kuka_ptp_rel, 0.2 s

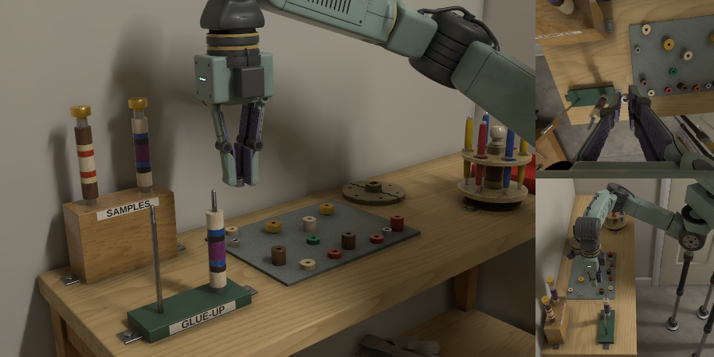R joints 45 108 -70 98 111 -106 -89, 692 57 149, 0 0 -100, -52 -85 0, 11. Torso joints 602. Camera 314 702 374, 44 -85 -30, -89 -45 -2

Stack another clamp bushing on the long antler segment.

PTP_REL {A1 -4.95, A2 2.15, A3 1.05, A4 -2.80, A5 1.57, A6 -1.55, A7 -2.92}
GRIP(0.0)
